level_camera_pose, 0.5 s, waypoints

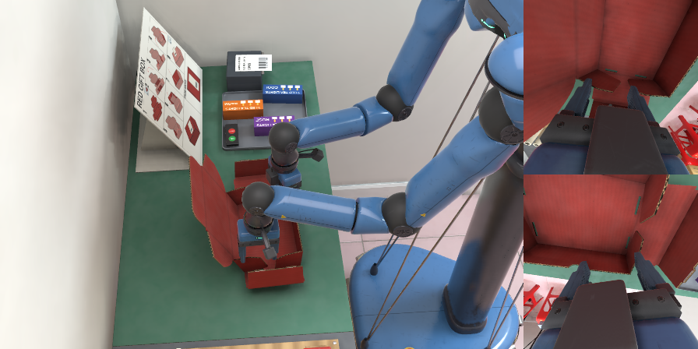R 24 1446 1120, 1 100 0, -44 0 90, 83. L -46 1444 934, -3 100 -1, 99 3 12, 67. Base. Camera 1529, -2 77 64, 100 3 0
R506861530501600500456500590083 L488861484497600499599503512067 B500500500

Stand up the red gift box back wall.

R506865530499600504457496590084 L490863483500600500599500512066
